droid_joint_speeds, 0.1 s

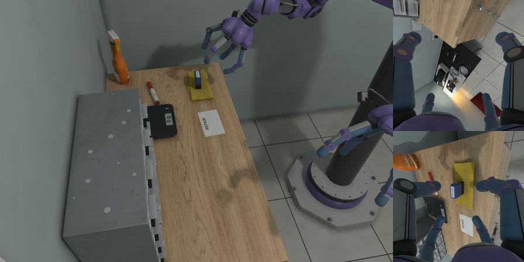R joints 1 28 117 42 -108 -62, 578 -438 135, 50 -29 -82, -15 90 -41, 108, tips 0 -64 179, 64 0 179, 0 64 179, -63 0 179. L joints 20 -5 114 37 -122 85, 660 235 229, 57 0 -82, -58 -71 -40, 195, tips 0 110 179, 110 0 179, 0 -110 179, -110 0 179. Camera 1231 365 866, -38 -55 -75, -82 58 -1

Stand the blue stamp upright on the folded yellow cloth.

[-0.14, 0.25, 0.34, 0.32, -0.27, 0.36, 0.45, 0.000, 0.000, 0.000, 0.000, 0.000, 0.000, 0.000, 0.000, 0.000, 0.000, 0.000, 0.000, 0.00, -0.01, 0.01, 0.00, -0.01, 0.00, 0.00, 0.000, 0.000, 0.000, 0.000, 0.000, 0.000, 0.000, 0.000, 0.000, 0.000, 0.000, 0.000]
